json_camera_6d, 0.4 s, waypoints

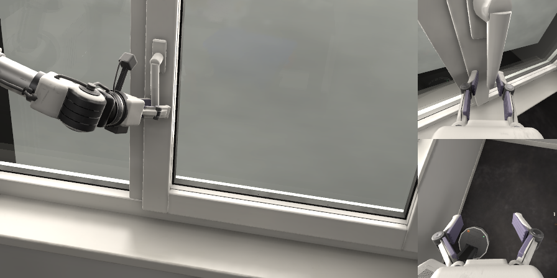R -241 306 505, 48 65 59, 17 59 -79, 96. L -113 -64 1219, 50 -5 87, 82 34 -46, 37. Camera 1929, 7 -86 -50
{"right": {"position": [-0.241, 0.306, 0.505], "rotation": [0.861, -0.479, -0.170, 0.173, 0.591, -0.788], "gripper": 0.096}, "left": {"position": [-0.113, -0.064, 1.219], "rotation": [0.270, -0.940, -0.209, 0.823, 0.338, -0.456], "gripper": 0.037}}

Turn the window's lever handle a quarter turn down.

{"right": {"position": [-0.240, 0.308, 0.504], "rotation": [0.861, -0.479, -0.171, 0.170, 0.590, -0.790], "gripper": 0.096}, "left": {"position": [-0.119, -0.057, 1.194], "rotation": [0.265, -0.940, -0.213, 0.825, 0.335, -0.455], "gripper": 0.075}}
